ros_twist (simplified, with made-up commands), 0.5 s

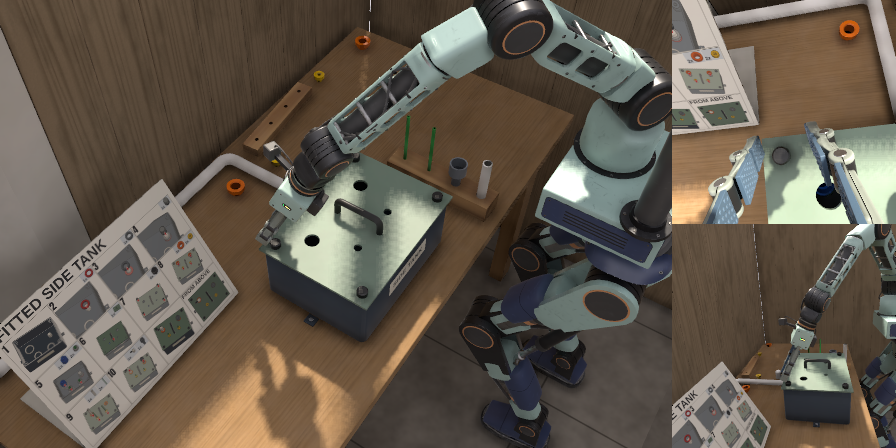R 511 433 195, 43 6 -90, 14 -99 0, 50. Base. Camera -113 1114 1324, 36 -52 -78, -82 -57 -1

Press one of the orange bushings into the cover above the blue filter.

twist: {linear: {x: 0.187, y: -0.119, z: -0.016}, angular: {x: -0.01, y: 0.03, z: 0.53}}
gripper: {position: 0.063}
cmd_vel: {linear: {x: 0.000, y: 0.000}, angular: {z: 0.000}}
